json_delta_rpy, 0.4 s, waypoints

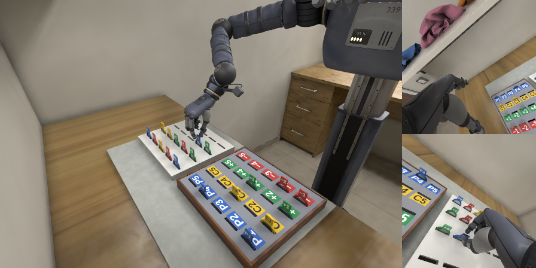R 544 -287 935, 6 -1 -100, 98 -18 6, 2, tips 15 35 125, 16 59 126, 6 43 74, -10 40 66, -21 39 59. L 580 82 1328, 0 0 -100, -100 0 0, 96, tips 15 12 123, 21 -106 124, 4 -106 125, -13 -107 122, -28 -104 102. Base. Camera 917 211 1325, -52 -67 -53, -78 63 -3

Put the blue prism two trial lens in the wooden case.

{"right": {"position": {"x": 0.2, "y": -0.1, "z": -9.1}, "rotation": {"roll": 0.0, "pitch": -0.1, "yaw": 0.0}, "grip": 0.00, "thumb": {"thumb_x": 0.0, "thumb_y": 6.4, "thumb_z": -0.5}, "index": {"index_x": 1.2, "index_y": -7.9, "index_z": -0.4}, "middle": {"middle_x": -0.1, "middle_y": 0.1, "middle_z": -0.4}, "ring": {"ring_x": 0.0, "ring_y": -0.1, "ring_z": 0.0}, "little": {"little_x": -0.4, "little_y": 0.0, "little_z": 0.2}}, "base": {"forward": -0.2, "left": 0.0, "turn_left": 0.0}}
